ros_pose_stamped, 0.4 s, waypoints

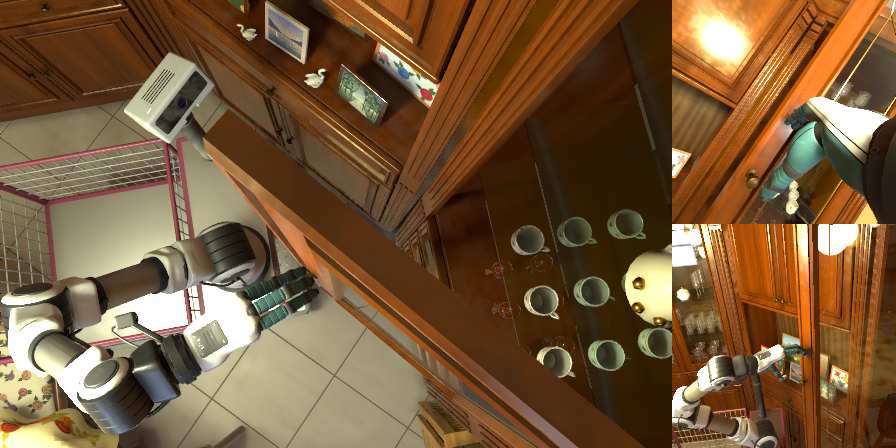R 427 -244 1542, 65 24 -72, 68 24 69, 96, tips 15 -12 123, 21 105 124, 4 106 125, -13 107 122. Camera 509 -286 2323, 2 16 -99, 98 -18 -1
pose: {position: {x: 0.4265, y: -0.2444, z: 1.5424}, orientation: {x: 0.533, y: 0.759, z: 0.306, w: 0.214}}
gripper: {position: 0.0960}
thumb: {thumb_x: 0.0149, thumb_y: -0.0121, thumb_z: 0.1230}
index: {index_x: 0.0209, index_y: 0.1050, index_z: 0.1245}
middle: {middle_x: 0.0039, middle_y: 0.1064, middle_z: 0.1253}
ring: {ring_x: -0.0126, ring_y: 0.1067, ring_z: 0.1216}

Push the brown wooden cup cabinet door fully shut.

pose: {position: {x: 0.4617, y: -0.2152, z: 1.5412}, orientation: {x: 0.546, y: 0.746, z: 0.308, w: 0.225}}
thumb: {thumb_x: 0.0149, thumb_y: -0.0120, thumb_z: 0.1231}
index: {index_x: 0.0211, index_y: 0.1056, index_z: 0.1243}
